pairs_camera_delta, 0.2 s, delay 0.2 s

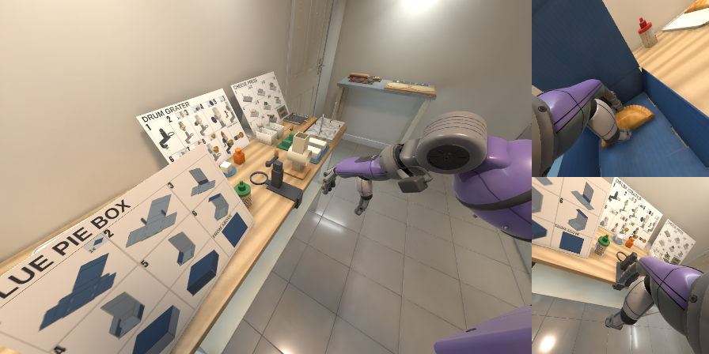R 186 53 434, 0 76 65, -62 -50 60, 72, tips 15 3 124, 20 90 126, 4 91 125, -13 92 122. L -597 503 151, -12 68 72, 77 52 -37, 33, tips 16 -22 124, 21 -69 125, 4 -70 125, -13 -64 121. Base. Camera 508, 0 -75 -66

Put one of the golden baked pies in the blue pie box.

R: position x=+0 y=+0 z=+0 grip=-1 thumb thumb_x=+0 thumb_y=+0 thumb_z=+0 index index_x=+0 index_y=+0 index_z=+0 middle middle_x=+0 middle_y=+0 middle_z=+0 ring ring_x=+0 ring_y=+0 ring_z=-1 | L: position x=-1 y=+6 z=+6 rotation rx=+0.0 ry=-0.1 rz=+0.0 grip=-15 thumb thumb_x=+0 thumb_y=-15 thumb_z=-4 index index_x=+0 index_y=+9 index_z=-2 middle middle_x=+0 middle_y=+3 middle_z=-1 ring ring_x=+0 ring_y=+1 ring_z=+0 | base forward=+0 left=+0 turn_left=+0.0
